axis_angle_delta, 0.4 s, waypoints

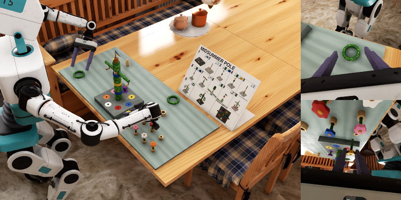R 484 -237 106, -21 74 -64, -96 -27 0, 29. L 359 302 61, -49 -51 -70, -72 69 0, 91. Base. Camera 96 -1437 1351, 29 68 -68, 92 -39 0

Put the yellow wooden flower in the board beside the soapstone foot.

right position: 7.3 13.5 2.2; rotation: 0.24 -0.97 -0.07 0.6; gripper: 2.3
left position: 0.0 0.0 0.0
base: 0.0 0.0 0.0
